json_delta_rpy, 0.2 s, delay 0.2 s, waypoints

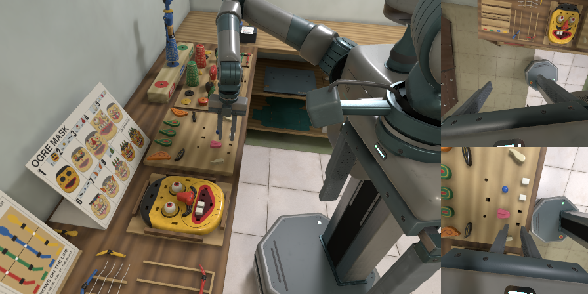R 439 -215 79, 1 0 -100, -97 26 -1, 34. L 376 435 469, 0 0 -100, 0 -100 0, 128. Base. Camera 564 604 795, -9 -73 -68, -99 11 2

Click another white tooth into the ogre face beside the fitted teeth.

{"right": {"position": {"x": -33.5, "y": -76.8, "z": -35.0}, "rotation": {"roll": -0.2, "pitch": 0.4, "yaw": 0.0}}, "left": {"rotation": {"roll": 0.1, "pitch": -0.1, "yaw": 0.0}}, "base": {"forward": 0.2, "left": 0.0, "turn_left": 0.0}}
